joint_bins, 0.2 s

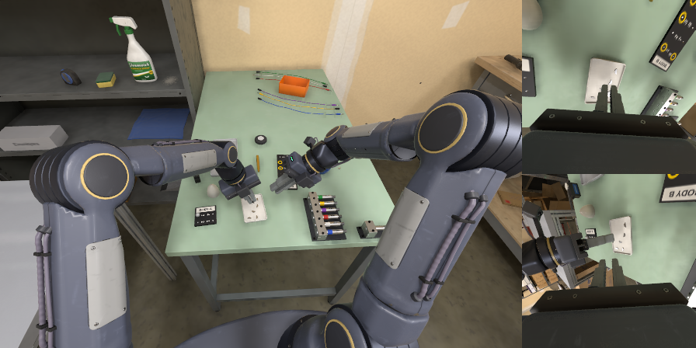R joints 5 25 -11 103 35 59 -28, 462 -173 128, 10 70 -71, -10 -70 -70, 11. L joints -25 55 5 80 -6 46 38, 498 -102 51, -1 -33 -94, 9 -94 33, 4. Torso joints 476. Base. Camera 50 -21 669, 65 -17 -74, -25 -97 0

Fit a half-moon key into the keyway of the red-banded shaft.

127 131 130 131 131 121 126 25 150 126 149 133 138 121 100 14 128 128 128 128
